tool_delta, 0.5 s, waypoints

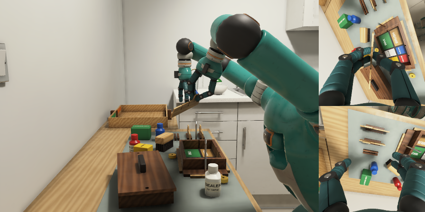R 109 186 1222, 0 100 1, 22 1 -97, 96, tips 0 -59 146, 12 54 147, -12 54 147. L 129 136 982, -35 89 31, 77 46 -45, 0, tips 0 7 145, 12 -8 146, -12 -8 146. Base. Camera 1197, 0 17 99, 100 2 0

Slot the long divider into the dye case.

R540495541499500610465t500514500i500477500m500477500 L508556574452482440500t500481489i500515492m500515492 B499500500
